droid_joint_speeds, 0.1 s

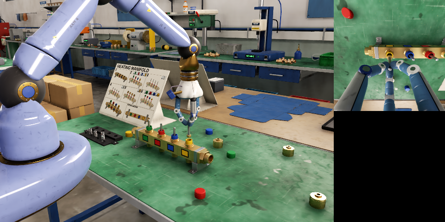R joints 4 38 -17 94 13 50 -85, 542 -135 161, 0 0 -100, 51 86 0, 3, tips 0 -8 146, 9 5 146, -7 5 146. Torso joints 590. Base. Camera -203 -758 506, 68 67 -30, 69 -72 -3

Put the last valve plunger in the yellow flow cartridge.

[0.01, 0.04, 0.01, 0.00, 0.01, -0.04, 0.00, 1.00, 0.000, 0.000, 0.000, 0.000, 0.000, 0.000, 0.000, 0.000, 0.000, 0.000, 0.000, 0.000, 0.00]
